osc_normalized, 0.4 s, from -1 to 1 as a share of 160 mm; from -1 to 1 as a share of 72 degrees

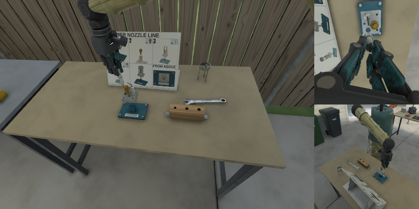R 836 159 251, 0 0 -100, -63 77 0, 12. Base. Camera 279 147 626, 63 -17 -76, -34 -94 -8

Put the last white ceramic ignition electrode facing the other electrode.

[0.000, 0.000, -0.113, -0.001, 0.001, -0.009, 1.00, 0.000, 0.000, 0.000]
